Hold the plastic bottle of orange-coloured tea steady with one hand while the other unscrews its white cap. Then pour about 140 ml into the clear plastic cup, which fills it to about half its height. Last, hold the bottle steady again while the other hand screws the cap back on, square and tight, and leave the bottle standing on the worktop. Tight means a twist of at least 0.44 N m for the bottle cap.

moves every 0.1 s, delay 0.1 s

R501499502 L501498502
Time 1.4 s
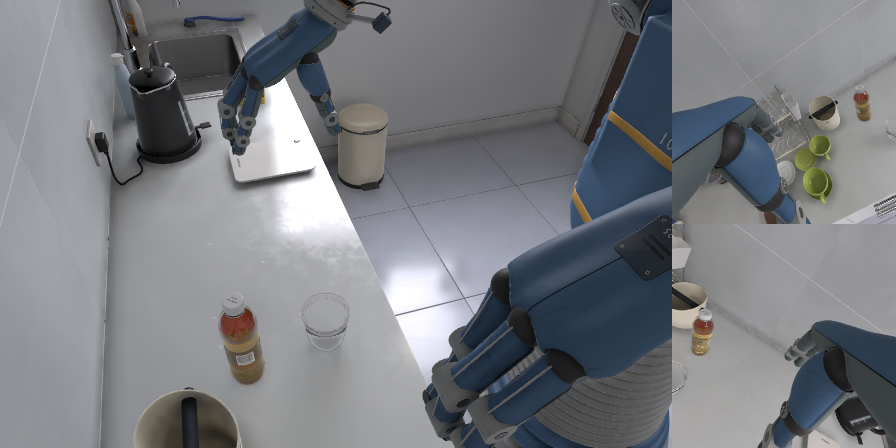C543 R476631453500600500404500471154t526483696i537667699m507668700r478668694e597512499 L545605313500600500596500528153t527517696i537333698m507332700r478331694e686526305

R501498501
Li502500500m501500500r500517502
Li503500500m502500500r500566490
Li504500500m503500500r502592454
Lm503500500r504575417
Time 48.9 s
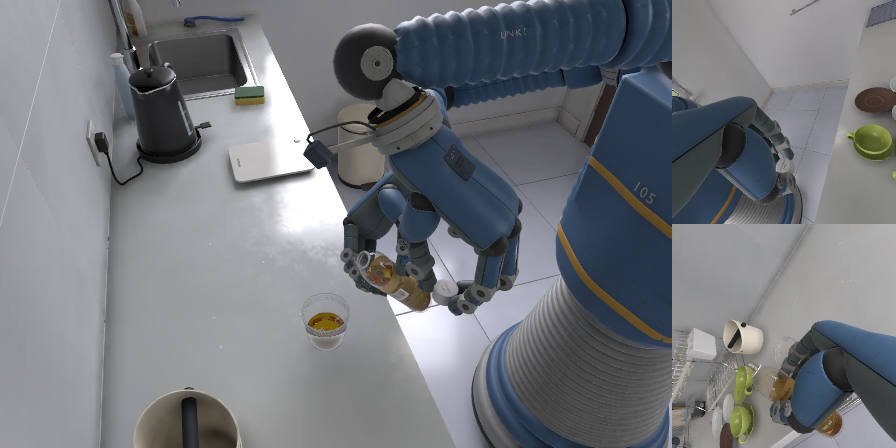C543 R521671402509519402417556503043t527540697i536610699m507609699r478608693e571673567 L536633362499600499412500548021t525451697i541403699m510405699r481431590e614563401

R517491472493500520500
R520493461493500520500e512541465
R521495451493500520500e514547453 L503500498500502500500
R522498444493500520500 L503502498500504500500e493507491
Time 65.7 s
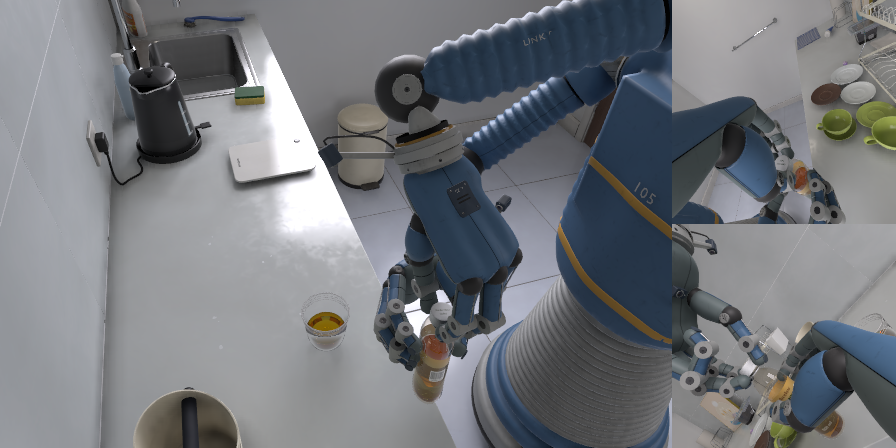C543 R537667362503503400400495497042t527540698i537608700m507607700r478605693e586706530 L537646361501600500451500587020t527448697i542401700m511403699r482435600e627547396

L501497500499564501500r500499496e552460469
L501498500500563501500r500499496
L501498501500562501500r500499496e546475440
L501498502501561501500
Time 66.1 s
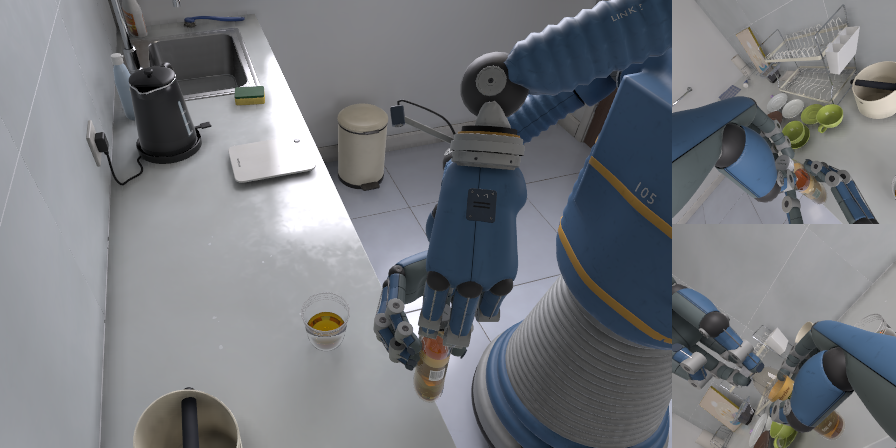C543 R536667363502503400400495497041t528540698i537609700m507607700r478605693e586705530 L537646361501600499526500597019t528448697i543401700m510404698r481434594e647531388

L501498503501556502500t501457482i495524491m500516493r500498497
Rt503548483i499470491r500495499 L501498502502550502500e527508415
L501498503502545502500
L501498503503542501500t497457482i496526490m500513495
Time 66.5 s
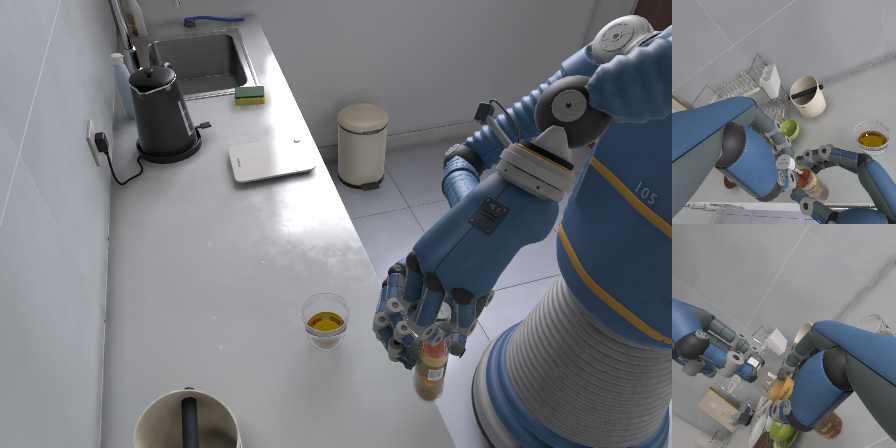C543 R536667363502503400400495498041t528540698i537609700m507607700r478605693e586706531 L537646361502600498582500557018t532447697i543399700m510407697r481432590e661527364

L500498503503541501500e509543404
L500498503503540501500t494457483i495527490m500510497
L501498502503539501500
L501499502504539500500
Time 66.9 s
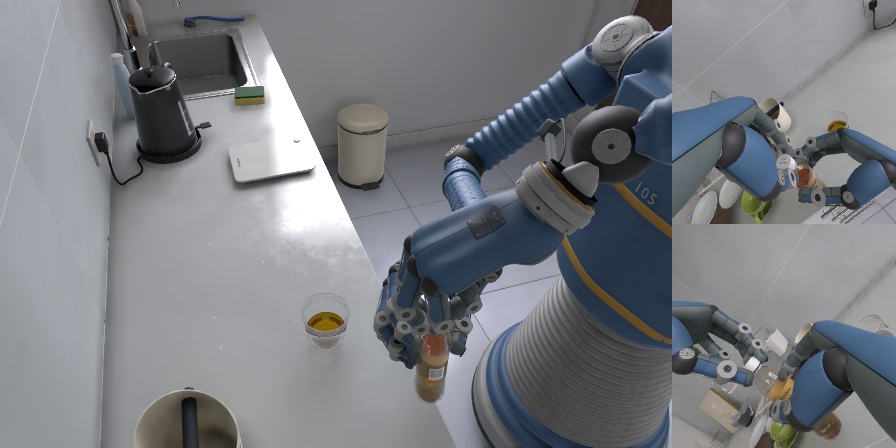C543 R536667363502503400400495498041t528540698i536609700m506606700r478604693e587706531 L537646361501600497599499510017t532447697i544399700m509408697r481431590e667537334

R502498499 L501498501504539500500t497458482m501513494
L501498501504538500500e482574442
L501499501503538500500
L502499502503532500500
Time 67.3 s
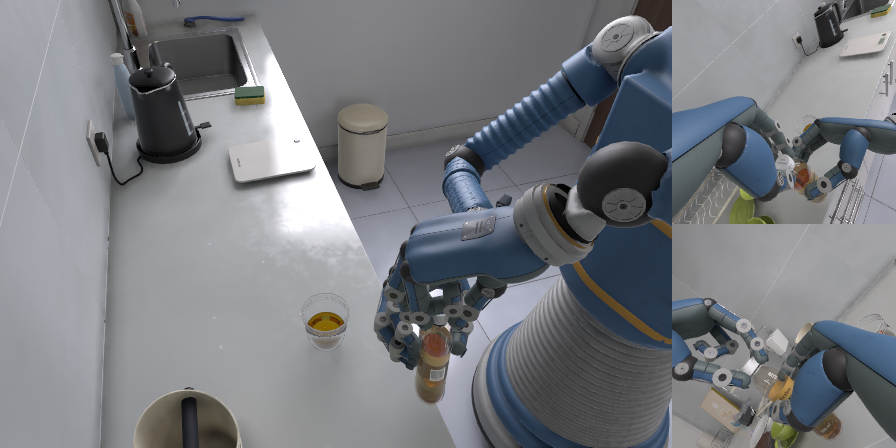C543 R536667363502502400400495498041t528540698i536609700m506606700r478604693e587706531 L537646361500600497593499463018t527447697i543400700m510404698r481431590e666559311

L502499503503521500500
hold
hold
R502498500 L502498503
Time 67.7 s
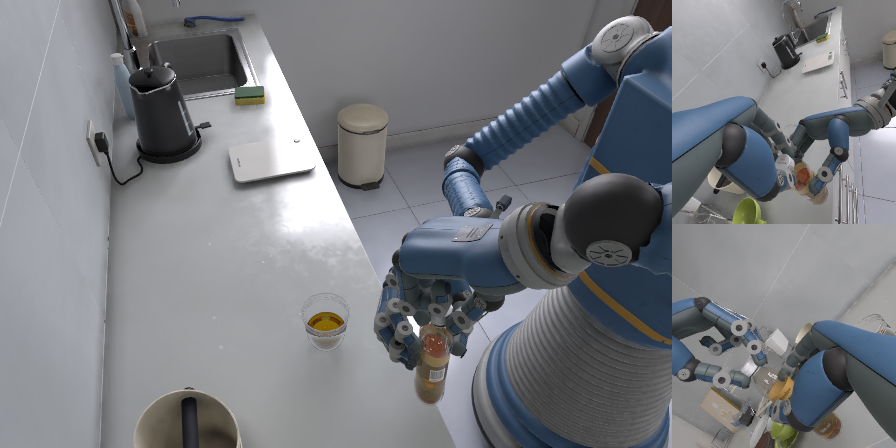C543 R536667363502502400400495498041t528540698i536608700m506606700r478604693e587706531 L536646361499600499578500438018t527446697i543400700m510404698r481431590e662571303

L502498503
hold
hold
hold
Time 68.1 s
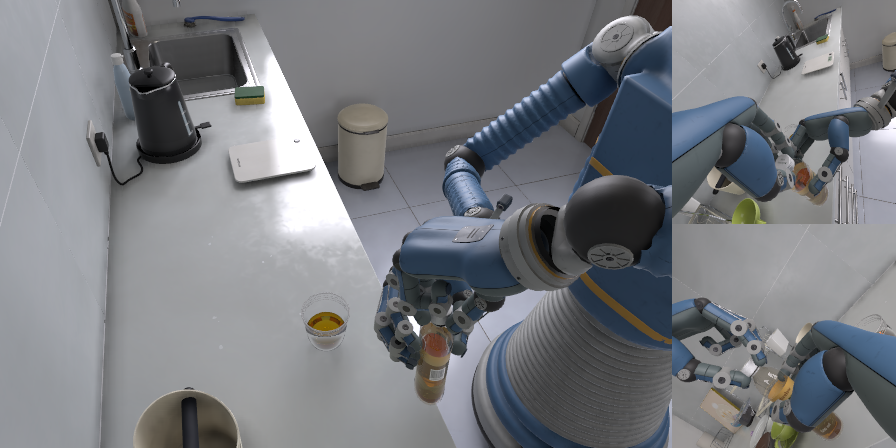C543 R536667363502502400400495498041t528540698i536608700m506606700r478604693e587706531 L536646361499600499578501438018t527446697i543400700m510404698r481431590e662572303

hold
hold
hold
hold
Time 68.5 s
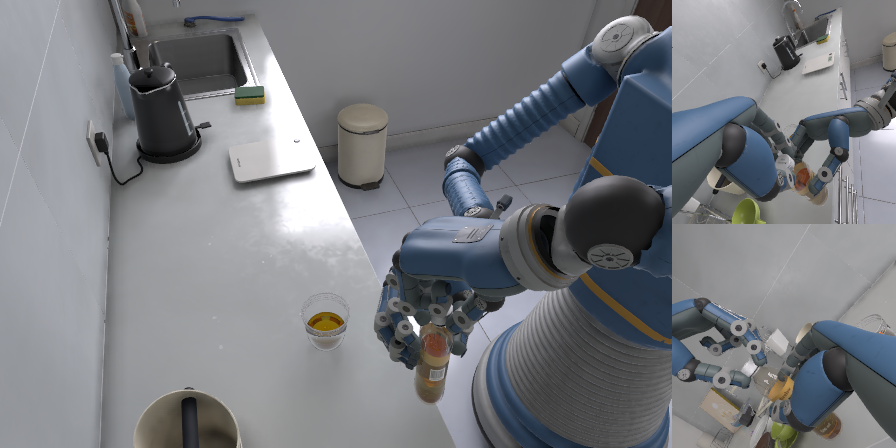C543 R536667363502502400400495498041t528540698i536608700m506606700r478604693e587706531 L536646361499600500578501438018t527446697i543400700m510404698r481431590e662572303

hold
hold
L502499504500507499500
L502499504500513499500
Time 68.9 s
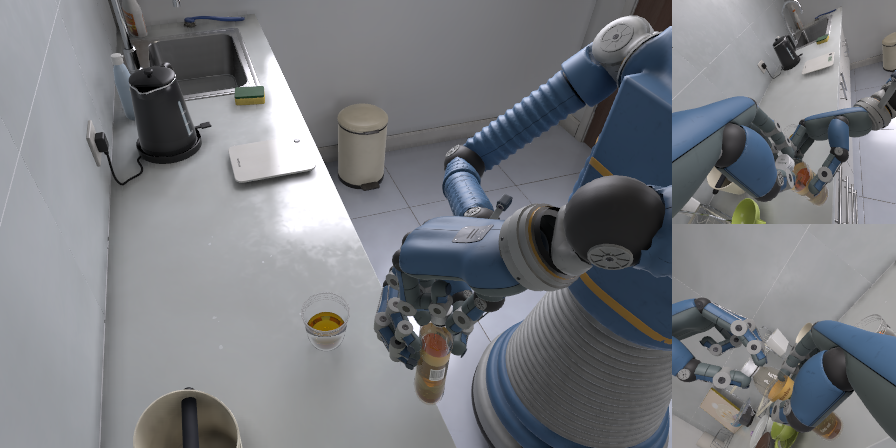C543 R536667363502502400400495498041t528540698i536608700m506606700r478604693e587706531 L536646361499600500578501438018t527446697i543400700m510404698r481431590e662572303

L502499504500518499500
L502499503501519499500t499459483i495527490
L502499504501519499500
L502498504501520499500
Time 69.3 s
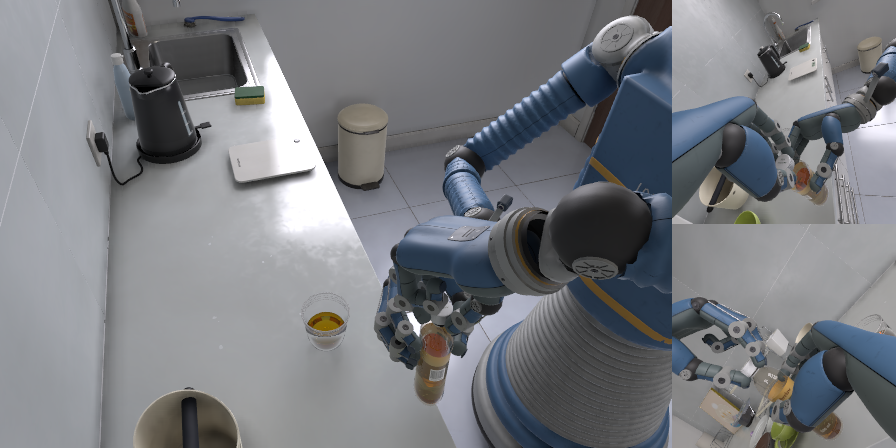C543 R536667363502502400400495498041t528540698i536608700m507606700r478604693e587707530 L536646361499600499567500425018t529447697i543399700m510405698r481431590e658576302

L502498504500520499500
L502498504500520498500t495458483i495528489m500512495
L502499504500520498500e469518512
Rt504550482i500471491m501483494r501495499 L503499505500519498500
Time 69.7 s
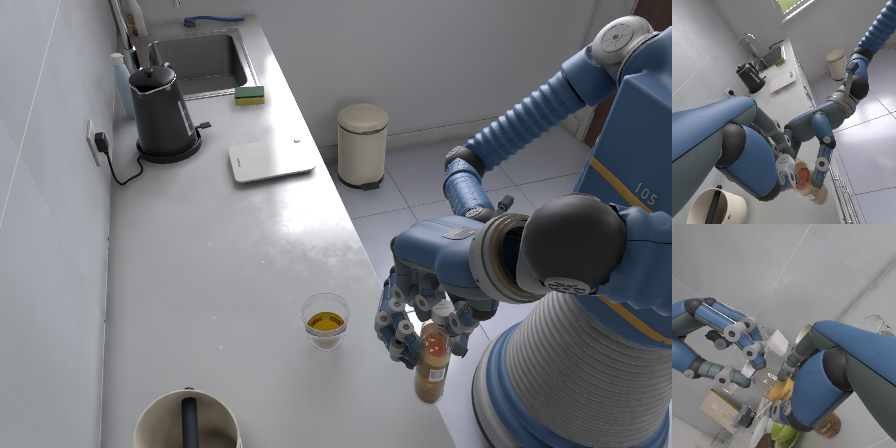C543 R537667363501502400400494499041t527539698i536607700m507606700r478604693e587707530 L536645360498600499548500412018t531447697i543399700m510407697r481431590e652581304

L503499504500514499500t492459483
hold
hold
Lt490459482m501510496
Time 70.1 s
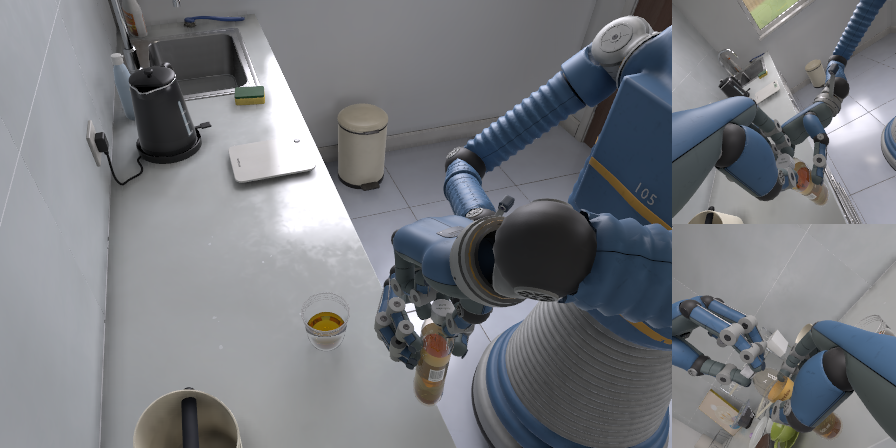C543 R536667363501502400400494499041t527539698i537607699m507605700r478603693e588707530 L536646361499600500534500406017t532446697i543398700m510408697r481431590e647584305

hold
hold
hold
hold
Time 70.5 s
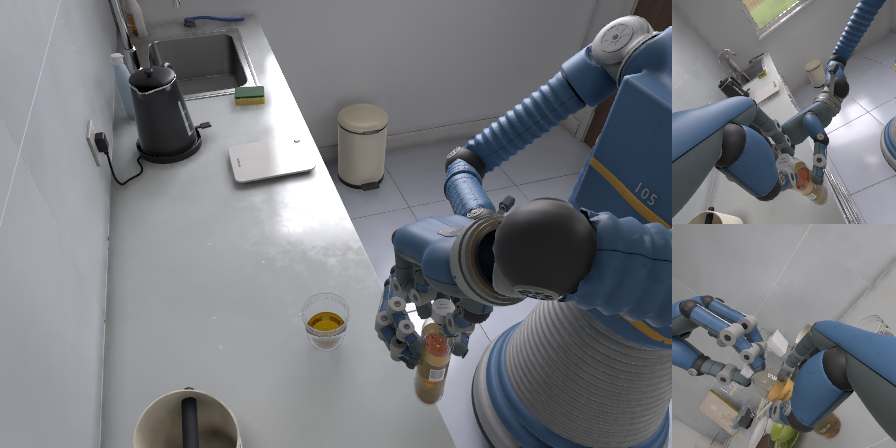C543 R537667363500502400400494499041t527539698i537606699m507605700r478603693e588707530 L536646361499600500534500406018t532446697i543398700m510407698r481431590e647584305

Lt489459482m500509496
hold
hold
Lt488459482i495530488
